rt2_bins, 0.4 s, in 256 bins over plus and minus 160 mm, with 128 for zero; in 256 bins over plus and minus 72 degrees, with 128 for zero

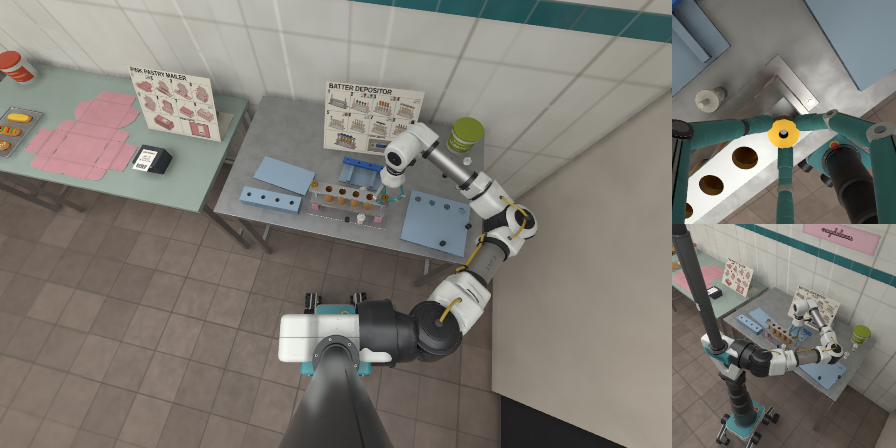R 499 -195 183, 0 0 -100, -99 -10 0, 22, tips 0 -17 198, 15 9 198, -15 10 198. Base. Head 0 69. Camera 37 -12 1094, 36 1 -93, 0 -100 -1

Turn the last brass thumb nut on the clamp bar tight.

0 128 128 128 128 128 44 244 128 128 128 128 128 128 128 128 128 128 128 128 128 128
